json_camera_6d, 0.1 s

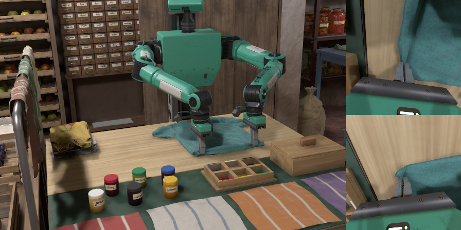R 115 142 1630, 5 96 27, -29 -25 92, 4. L 339 114 1693, 5 96 27, -29 -25 92, 4. Base. Camera 1462, -4 -95 -32
{"right": {"position": [0.115, 0.142, 1.630], "rotation": [-0.955, 0.126, -0.269, -0.293, -0.248, 0.923], "gripper": 0.004}, "left": {"position": [0.339, 0.114, 1.693], "rotation": [-0.955, 0.131, -0.267, -0.292, -0.247, 0.924], "gripper": 0.004}, "base": [0.000, 0.000, 0.000]}

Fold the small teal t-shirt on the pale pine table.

{"right": {"position": [0.116, 0.143, 1.629], "rotation": [-0.954, 0.124, -0.274, -0.297, -0.253, 0.921], "gripper": 0.005}, "left": {"position": [0.339, 0.115, 1.694], "rotation": [-0.955, 0.131, -0.267, -0.292, -0.252, 0.923], "gripper": 0.006}, "base": [0.000, 0.000, 0.000]}
